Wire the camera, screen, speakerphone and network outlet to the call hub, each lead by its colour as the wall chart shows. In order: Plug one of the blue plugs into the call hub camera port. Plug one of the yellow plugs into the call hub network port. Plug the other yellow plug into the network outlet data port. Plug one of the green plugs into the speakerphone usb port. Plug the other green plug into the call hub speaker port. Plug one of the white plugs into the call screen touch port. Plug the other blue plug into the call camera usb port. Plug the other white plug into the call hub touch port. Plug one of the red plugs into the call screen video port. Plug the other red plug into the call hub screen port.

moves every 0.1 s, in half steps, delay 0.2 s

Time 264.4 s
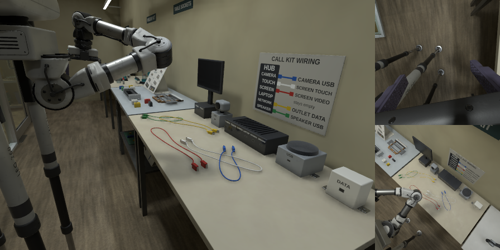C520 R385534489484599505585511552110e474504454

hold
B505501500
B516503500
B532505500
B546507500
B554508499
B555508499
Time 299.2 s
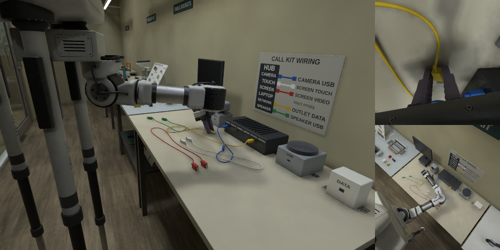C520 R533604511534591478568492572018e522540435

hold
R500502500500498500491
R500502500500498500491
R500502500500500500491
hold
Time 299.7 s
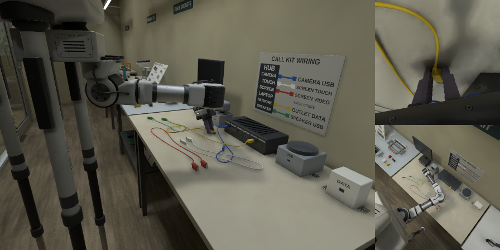C520 R533604511530591472568500573018e522539438

hold
R500502500500500500492
R500502500500500500492
R500502500500500500492
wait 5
R500502500500500500510
hold
R500492500
R500476500502500499500e501484493
R497466499508500492500e503466486
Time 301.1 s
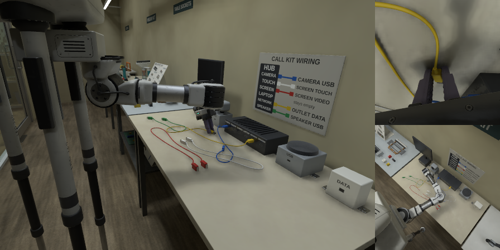C520 R533604511530591472568500573016e522539438

R494472496517500484491
R491484495523500477500
R489492496526500474500
R488496497527500476500
R489498496525500478500
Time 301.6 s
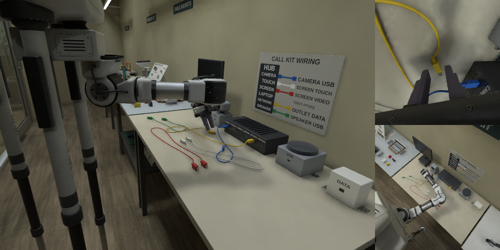C520 R532598511539590482568485572026e522534432

R492500497519500483500e500500474
R496500500511500489500
R498500501
R498502501502500499500
R500500500
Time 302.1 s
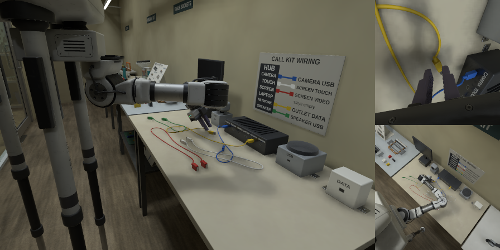C520 R529598510555584499562460567017e522535425

hold
hold
hold
R507508497500494500500
R514514492500488500500
R514516492500488500500
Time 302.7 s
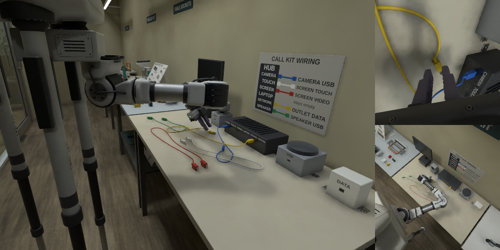C520 R529598510555584500562459567017e522535424

R511516495500490500500
R506516498
R502514499
R501508502
hold
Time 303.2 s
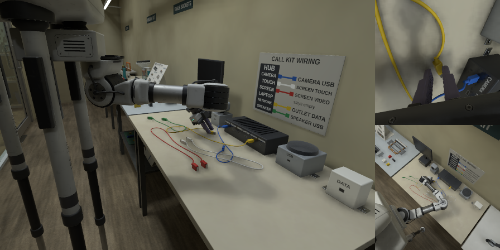C520 R532602509555584504556459572018e522536420

R504508505e501496506
R508508509
R508508509
R506510508
R503510503492500506500
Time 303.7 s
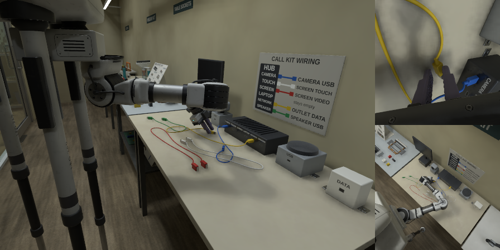C520 R533602510555583505556459572018e522536421

R501510502485500511500
R503506501480500515500
R502506504477500518500
R502508504476500519500e500494541
R501508502476500519500e499492544
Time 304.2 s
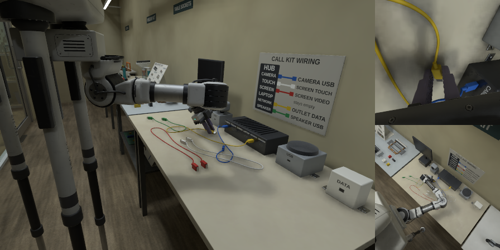C520 R534603511550587497558469575017e522536425

R501508502476500521500
R501506502477500518500
R499504503486500513500
hold
hold
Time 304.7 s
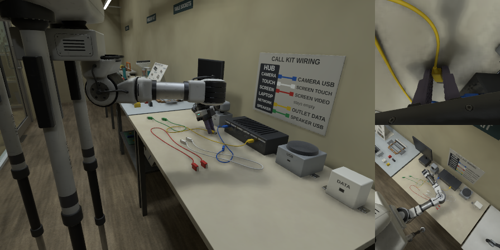C520 R534604511534591477562497579018e522535436

R500502500502498499491
R500502500500500500491
R500502500500500500491
hold
hold
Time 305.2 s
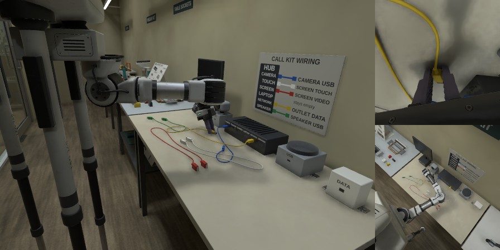C520 R534604511532591475562500579018e522535437

hold
hold
hold
R500502500500500500493
R500502500500500500493
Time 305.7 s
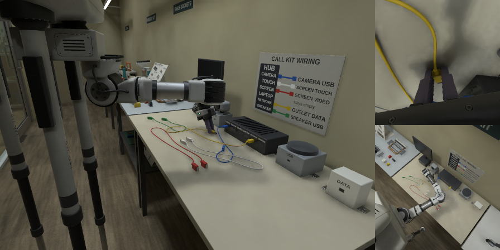C520 R534604511532591475561500579014e522535437

R500502500500500500493
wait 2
R499466498499498498500
R498428496499494498500
R498408494499494498500e499438487
R494410492500492500500e494414487
R489414485497490499500e492420482
R481420471497488499500e492438466
R470446445497484499500e494460440
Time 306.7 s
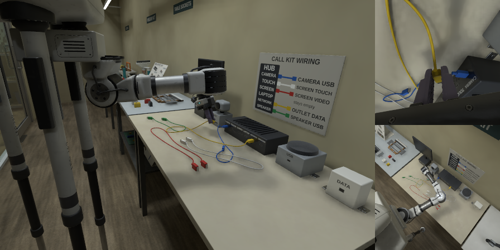C520 R534588510534591477557499582014e522523435

R467470418498480496500e491470413
R477486401498478496500e486480395
R492492395497480497500e479486385
R503494394497482499500e470490380
R508496392499484498500e459494374
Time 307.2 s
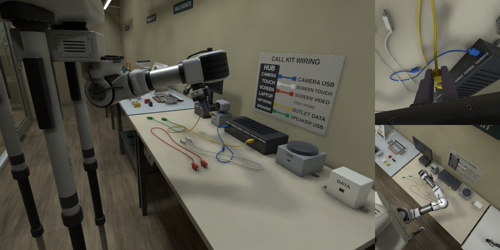C520 R527575494540590481543499590014e519512416

R511494393498484496500e449496376
R513494394498484496500e436498377
R515494393499484498500e424504378
R517494393499484498500
R521494395498484496500e408530387
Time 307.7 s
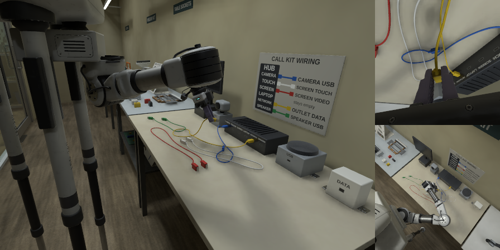C520 R529573465545588487528500596014e507510383

R525494396498484496500e399534397
R525494396498484496500e389526408
R525496396498484496500e383520420
R528496397498484496500e387524435
R535496398501484497500e393528448
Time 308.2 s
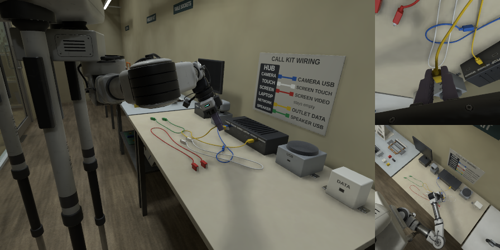C520 R534571437549587494513500599014e481516354

R540500400501482497500e405528462
R545500402500482496500e421528473
R551502406500482496500e443528483
R557504410498482496500e460526487
R564506416498482496500e485524496
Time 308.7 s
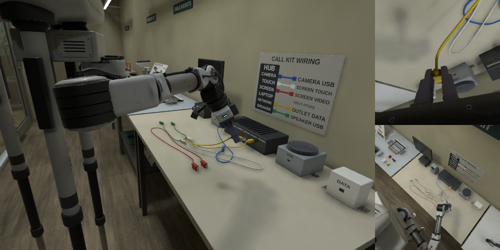C520 R544571410551586502497499600014e454523341

R571506422500482496500e499524498
R581508435500480496500e520528502
R592510450499478494500e545526509
R599514477500478496500e568522517
R603522497500480496500e580524524
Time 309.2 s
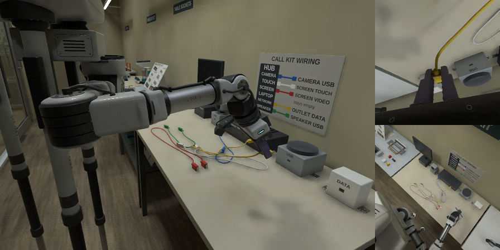C520 R562573389553584511480499598014e451531340

R601532511500482496500e583528532
R590544516500484496500e575532533
R569548518500488496500
R550546516501492497500
R531526511499496498500
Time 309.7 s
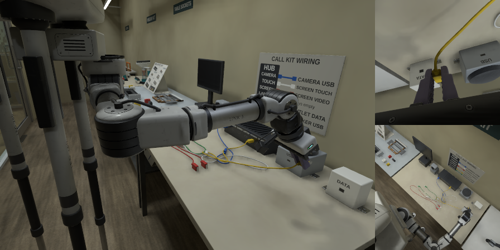C520 R588580387552583522462500593014e471537347

R513514505
R503504503
hold
hold
hold
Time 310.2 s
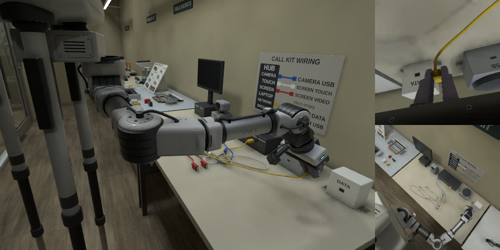C520 R595587389552582523459500591014e477542351

R514516481
R527532460
R532540452502500499500e519520514
R531536456e517516514
R529532470499500498500
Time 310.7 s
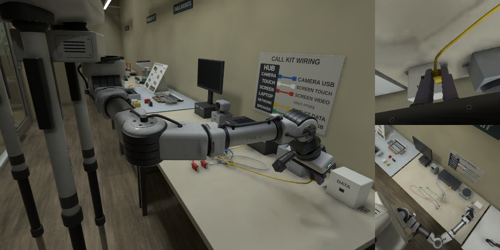C520 R599591384552582524459500591014e479545352

R529528486
R520518496
R510506498
R504502498
hold
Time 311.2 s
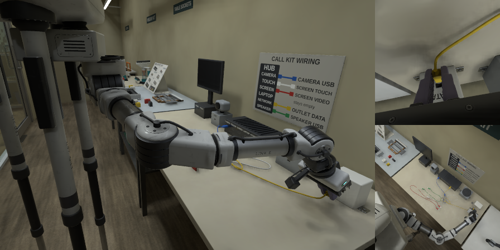C520 R605598378553582524458500591014e484549356

R500500500
hold
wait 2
R508496499
R514492496
R513494499
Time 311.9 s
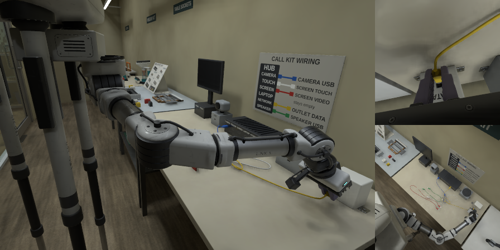C520 R606598378553582524458500591014e484549356

R510498502502500499500
R508500503
R505502502
R503502503
R505502502
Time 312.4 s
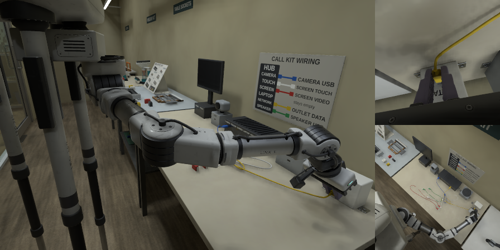C520 R609597378553581525458499591014e487548358

R508502503
R511500504
R514500507
R517500508
R519500509
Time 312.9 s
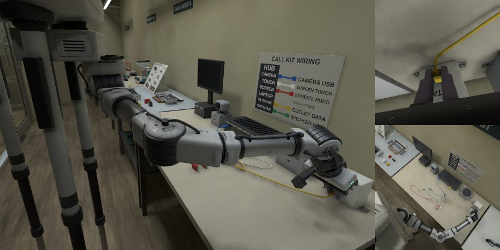C520 R610598379553581525458499591014e489549360

R521500508
R519500509
hold
hold
R511500506
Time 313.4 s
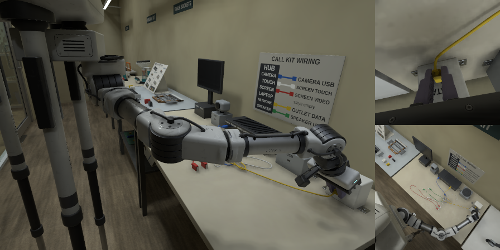C520 R612598380552582525458499591014e491548362

R505500502
R497500499e492494491
Re492494492
hold
R498500501
hold
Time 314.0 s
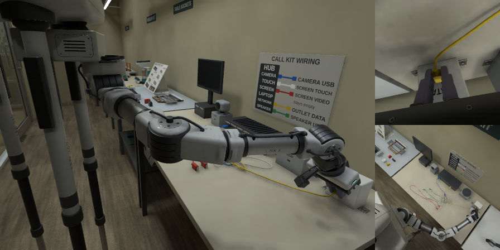C520 R612598380553581525458500591014e490547361

R498500501500500500514
hold
hold
hold
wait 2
R486466493499504503496
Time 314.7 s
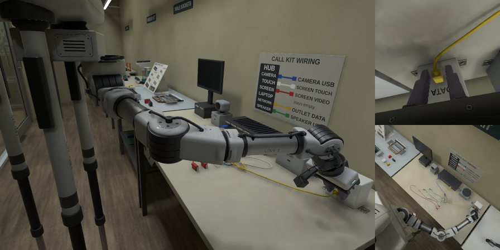C520 R612598380553581524459500591028e490548361

R471434488499510503500
R456424493498518501500
R449438509499524503500
R442458527500530504500e455454467
R436476543500534504500e460452472
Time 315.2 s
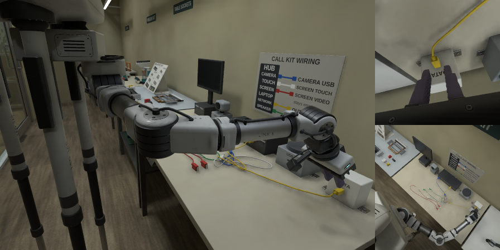C520 R605585379554582518468500595024e485542355

R434488550500536504500
R435496552501536506500
R436502554501536506500
R435504556500538504500
R436506560502538504500
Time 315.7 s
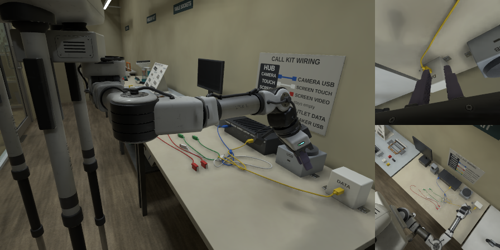C520 R588580390555584500499500600024e475531349

R436508560502538506500e517486510
R436512560502538506500e527484517
R436512558500538504500
R437512557500536504500
R437512557502536506500
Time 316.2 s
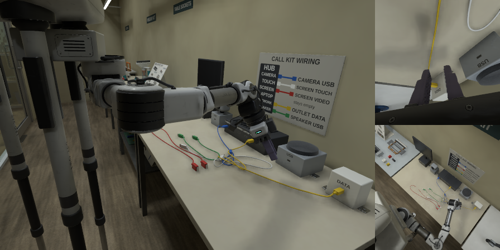C520 R570582406549585483534500594024e478527351

R437516557502538506500e543502529
R439520556502538506500
R440528554502538504500
R447536549502536504500
R466548532502528504500
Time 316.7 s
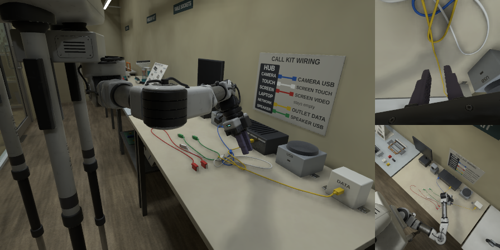C520 R554586421538587469564500577024e489528358

R486554513502518504500
R494540502501510502500e508520508
R498520501e504502505
hold
hold
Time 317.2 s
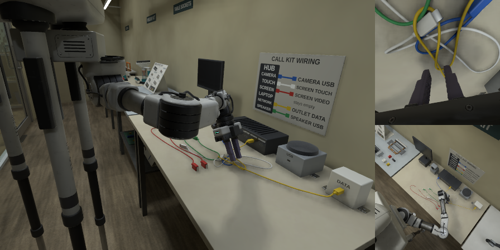C520 R547597427530588464577500564024e496536364

hold
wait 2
R505516496
R507530491
R506534493
R503530497
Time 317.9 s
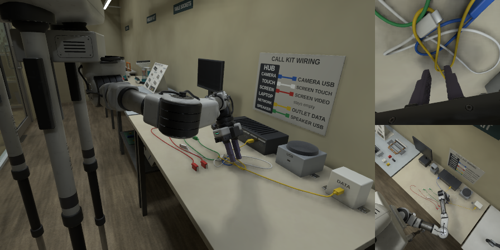C520 R548599426530588464577500564024e496536365

R500518500
R500506500
hold
R500504500500502500476
hold
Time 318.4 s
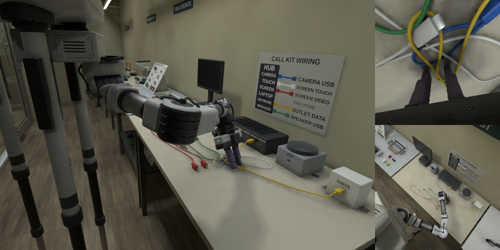C520 R549604425530588464577500564024e496539364

hold
hold
hold
hold
R502500499
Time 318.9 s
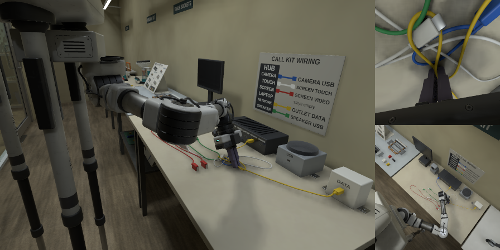C520 R548604425530588463577500563003e496539365

R505480496
R506456493e494474492
R505442491500498500500
R508442492
R509444490500496500500
R510444487500494500500e486462487
